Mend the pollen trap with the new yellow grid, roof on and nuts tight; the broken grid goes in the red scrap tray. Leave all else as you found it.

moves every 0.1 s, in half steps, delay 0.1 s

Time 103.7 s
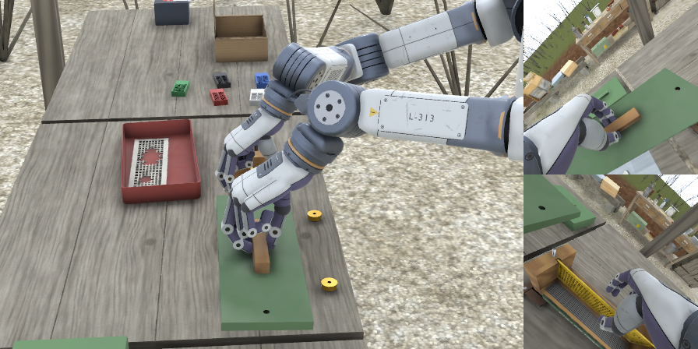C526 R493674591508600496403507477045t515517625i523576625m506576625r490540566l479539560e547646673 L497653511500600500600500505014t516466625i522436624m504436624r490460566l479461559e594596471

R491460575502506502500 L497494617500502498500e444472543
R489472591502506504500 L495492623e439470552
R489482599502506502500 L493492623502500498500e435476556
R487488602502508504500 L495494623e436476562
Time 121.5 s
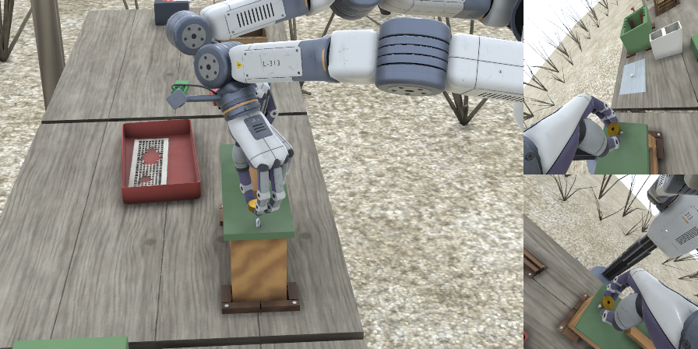C526 R491663628500600500598500518021t515529624i524565625m506565625r490543556l478542551e541602645 L496663555499600501439499579020t514472624i524438626m506437626r490457556l478458551e550597536

R500510500 L500512502
R500512500 L500512500
R500512500e497514508 L500512500
R500512502 L500510500
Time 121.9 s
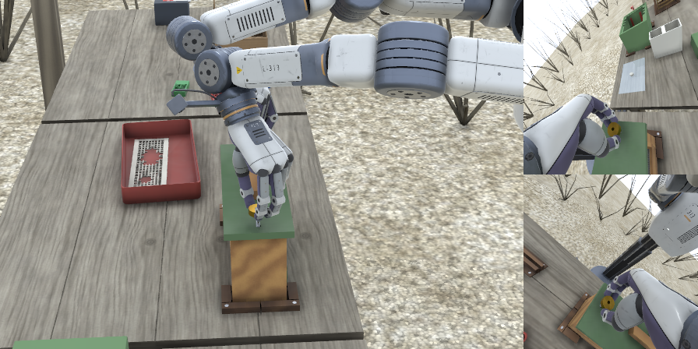C526 R491665628500600500598500518021t515529624i524565625m506565625r490543556l478542551e541604645 L496665555499600501439499579020t514472624i524438626m506437626r490457556l478458551e549599536

R500512502 L500510500t503485496
R500510500 L500510500
R500510498 L500512500
R498508498
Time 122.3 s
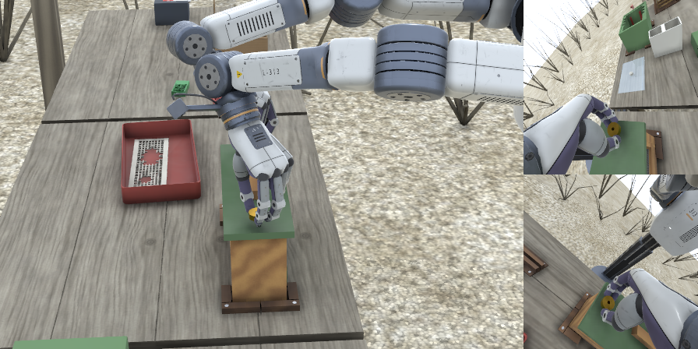C526 R491667628500600500598500518021t515529624i524565625m506565624r490543556l478542551e541606646 L496667555499600500439499579020t514472624i524438626m506437626r490457556l478458551e549600536

hold
L500500500
Rt501508498i499494498
R500500500
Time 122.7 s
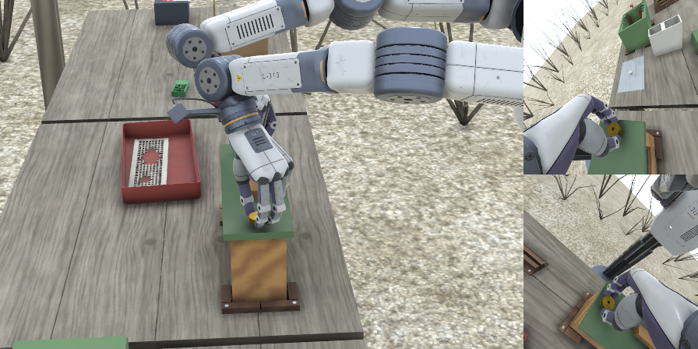C526 R491668628500600500598500518021t515530624i524565626m506565624r490543556l478542551e541607646 L496668555499600501439499579020t515472624i524438626m506437626r490457556l478458551e549600536

hold
hold
R500500500500520500500t501510498i499493498m500495499e496512518 L498500500500518500500t502482495i498510497m500508497
R500500500500540500500t501512498i499492498 L498500500500540500500t503480494i498511496m500509496
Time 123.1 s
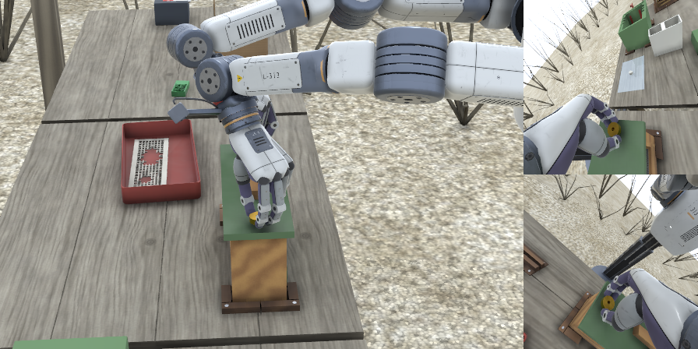C526 R491668628500600500598500518021t515529624i524565625m506565624r490543556l478542551e541607646 L496668555499600500439499579020t515472624i524438626m506437626r490457556l478458551e549600536

R502502502498566500500t501512497m500494498e494514563 L498500502498566500500t503479493e510462477
R502502500500584500500e496504589 L498500502498584500500
R502502500498604500500t502514496e500506627 L498500500500602500500
R500500500500614500500 L498500500500614500500e525468425
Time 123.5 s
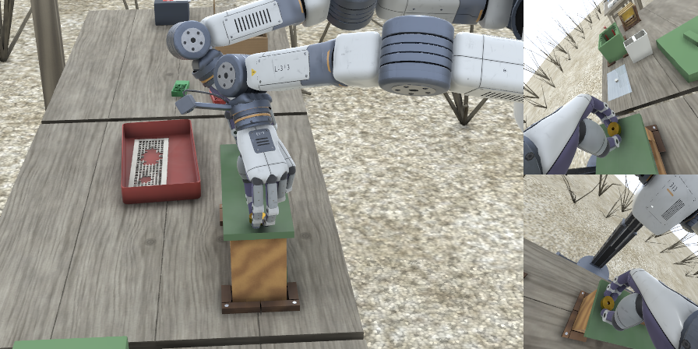C526 R492669628500600500598500481020t514529624i524564625m507565625r490543556l478542551e540609657 L496669555499600500472500596019t515472624i524437625m506438626r490457556l478458551e551595532

R500498500498620500500t503517495i499492497m499494498e524498652 L498500500500622500500
R500498498500622500500t503518494i498491497m499493497 L498500500500622502500
R500498498498624500500t504519494m499492497 L498500500500622502500
R500498498498622500500e553466618 L498500502500622502500e547488405
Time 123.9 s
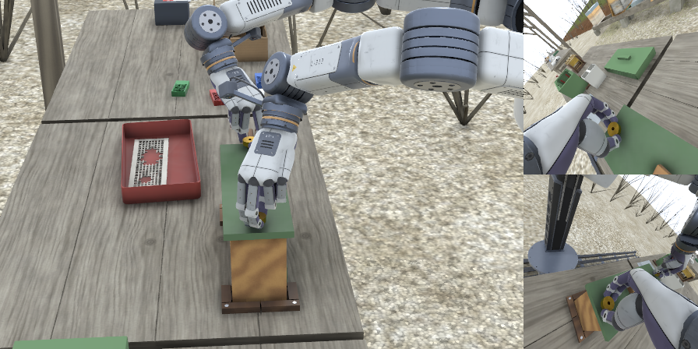C526 R491669628500600501557501418020t514529624i524563625m506564624r490543556l478542551e544608683 L496669555500600500547500588019t515472624i524437625m506438626r490457556l478458551e556589518

R502500498498618502500m500493498 L500500502500618500500
R502500498498614502500e548434564 L500500502500614500500e550502415
R502500498498602500500 L500500502500602500500
R500498498498590500500e524408496 L498500502502588502500
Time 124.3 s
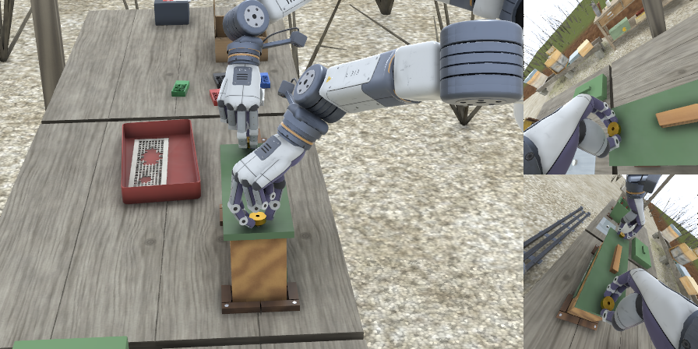C526 R492669628499600501482501402019t515529624i524563625m505563624r490543556l478542551e553600702 L496669555500600500596501529019t515472624i524437625m506438626r490457556l478458551e566588500

R500500496500582500500 L498500502502580500500
R500500496500570502500e509378429 L500500502502570500500e522504474
R500500498500558500500e506406431 L500500502500558500500
R498498500500548500500e503442451 L500500502500548500500
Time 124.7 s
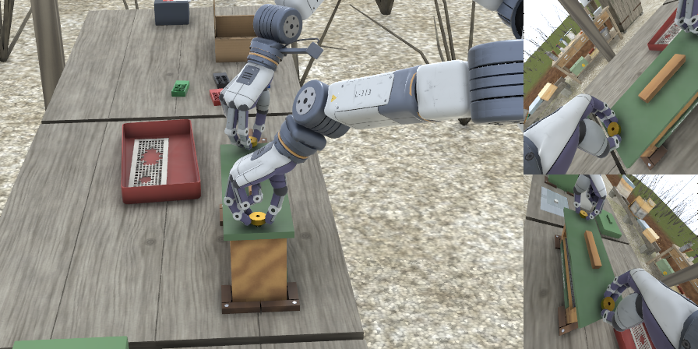C526 R492669628500600500433500426019t513529624i523562625m505564625r490543556l478542551e557581698 L496669555499600500597501475019t515472624i524438625m506438626r490457556l478458551e572590491

R498500500500544500500e501472472 L500500502500544500500
R498500500502546500500e498486480 L500500504502546500500e504540480
R500500500502550500500e493504493 L500500502502550500500e504566476
R498500498502560502500e488526505 L500500502502560500500e500588476
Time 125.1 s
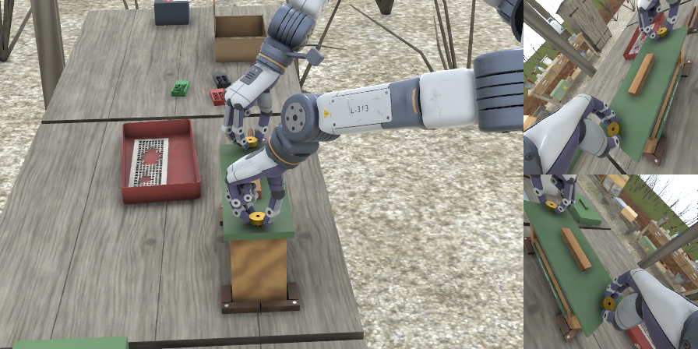C526 R492669628500600499414500449019t513529624i523563625m505564625r490543556l478542551e558573691 L495669555499600500584501446019t515472624i524438625m506438626r490457556l478458551e573593488

R498500498502570502500e481544508 L500500502500570500500
R496500500502580502500e472556501 L500498502500578500500
R496500500502590500500e464562485 L500498502500588500500
R496500500502600500500e460552460 L500500502500600500500
